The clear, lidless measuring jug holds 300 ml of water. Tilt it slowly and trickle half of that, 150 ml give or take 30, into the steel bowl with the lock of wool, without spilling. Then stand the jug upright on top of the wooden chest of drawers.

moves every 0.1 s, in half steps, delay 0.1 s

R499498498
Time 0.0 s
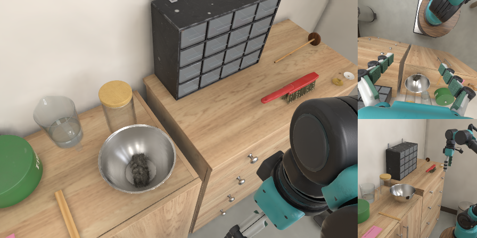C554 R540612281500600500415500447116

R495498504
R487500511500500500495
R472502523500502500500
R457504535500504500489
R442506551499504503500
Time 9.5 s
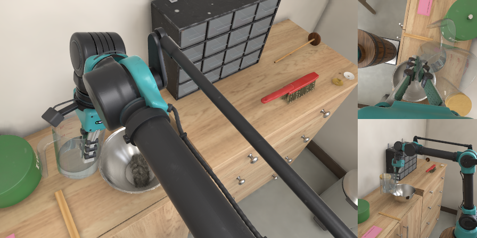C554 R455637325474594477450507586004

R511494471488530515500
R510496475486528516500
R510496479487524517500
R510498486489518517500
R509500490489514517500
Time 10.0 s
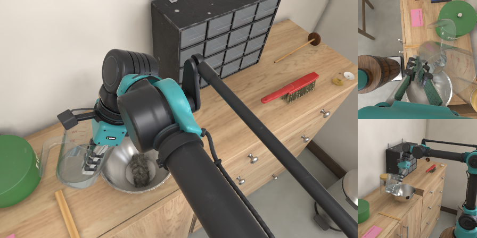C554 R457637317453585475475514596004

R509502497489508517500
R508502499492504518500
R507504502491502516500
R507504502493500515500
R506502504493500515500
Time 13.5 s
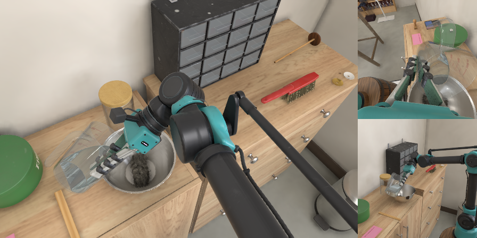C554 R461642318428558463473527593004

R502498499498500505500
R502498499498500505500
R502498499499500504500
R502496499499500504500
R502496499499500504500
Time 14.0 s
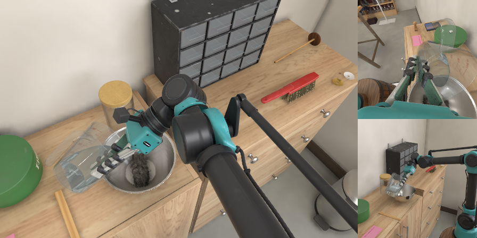C554 R462642319426555462473528592004

R502498499499500504500
R502498499499500504500
R502496499499500504500
R502496499499500504500
hold
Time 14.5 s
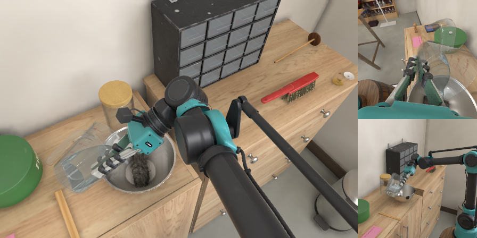C554 R462642319424552461472528592004

R502498499
R502496499499500504500
R502496499
hold
R501496497501500502500
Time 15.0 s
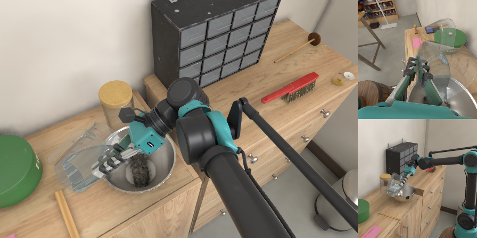C554 R462643319423550460471529591004

R501496497499500504500
hold
R502498499
R502498499499500503500
hold
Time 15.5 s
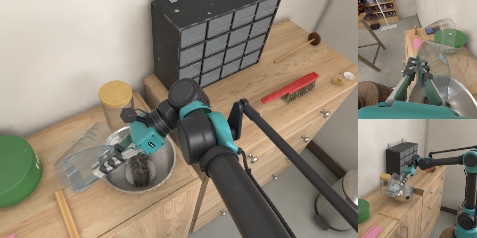C554 R462643319423549460471529591004

R501496497499500504500
hold
R502496499
R502496499501500502500
R502496499499500504500
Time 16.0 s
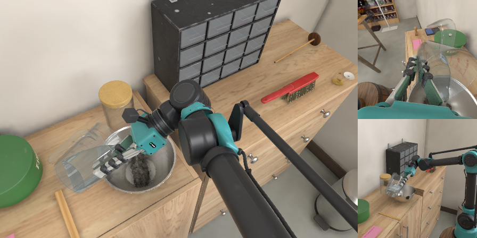C554 R463643319422547459470530591004

hold
hold
R502496499499500503500
R502496499499500504500
hold
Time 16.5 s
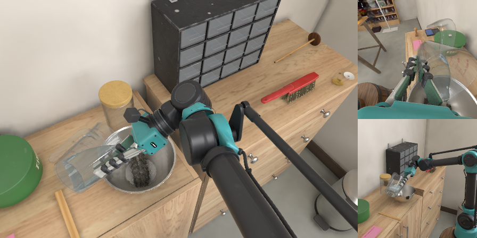C554 R463643319421545459470530590004

R501496497499500504500
hold
R502496499
R502498499501500502500
R502498499499500504500
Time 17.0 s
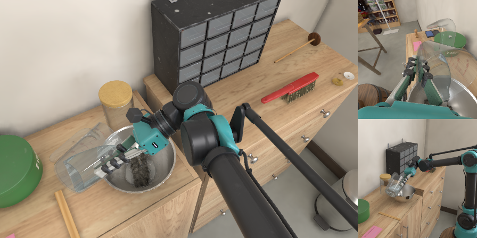C554 R463643320420543458469531590004

R502496499
hold
R501496497499500503500
hold
R502496499499500504500
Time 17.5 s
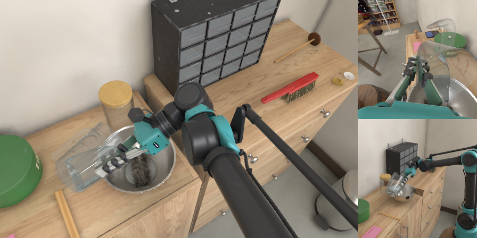C554 R464643320420542458469531590004

R502496499
hold
R501498497499500503500
hold
R502496499499500504500
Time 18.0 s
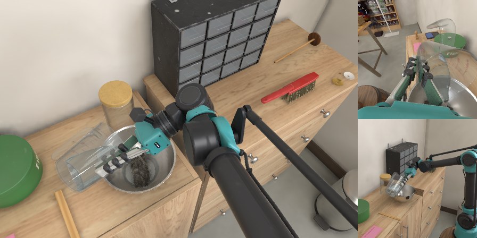C554 R464644320419540457468532589004

R502496499
hold
R501496497501500502500
R502496499499500504500
hold
